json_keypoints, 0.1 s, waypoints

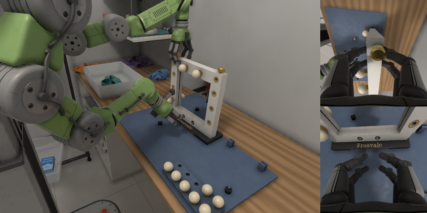R 505 -19 886, 66 6 -75, 6 -100 -2, 24, tips 18 -20 146, 18 20 147, -18 20 147, -18 -20 146. L 624 120 1108, 4 0 -100, 100 6 4, 26, tips 19 23 144, 18 -19 143, -18 -19 143, -18 23 144. Base. Camera 40 -646 1391, 46 74 -50, 86 -52 2
{"right": {"points": [426.0, -26.7, 976.6, 503.2, 2.8, 886.8, 506.0, -41.5, 885.7], "thumb": [18.1, -20.3, 146.4], "index": [18.4, 20.1, 146.8], "middle": [-18.4, 20.5, 146.7], "ring": [-18.4, -20.5, 146.5]}, "left": {"points": [619.6, 119.5, 1228.2, 647.1, 120.8, 1109.2, 600.8, 118.3, 1107.5], "thumb": [18.9, 22.9, 144.4], "index": [18.4, -19.5, 143.3], "middle": [-18.4, -19.3, 143.2], "ring": [-18.4, 23.2, 144.5]}, "base": [0.0, 0.0, 0.000]}

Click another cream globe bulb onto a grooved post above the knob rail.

{"right": {"points": [441.8, -78.8, 990.8, 489.5, -52.8, 881.5, 491.3, -97.7, 880.8], "thumb": [18.1, -20.5, 146.4], "index": [18.4, 20.5, 146.9], "middle": [-18.4, 20.8, 146.8], "ring": [-18.4, -20.8, 146.6]}, "left": {"points": [621.3, 120.0, 1213.2, 640.5, 121.1, 1093.6, 607.6, 119.2, 1092.9], "thumb": [18.6, -16.6, 121.5], "index": [18.4, 28.0, 110.4], "middle": [-18.4, 27.5, 110.4], "ring": [-18.4, -28.4, 108.2]}}
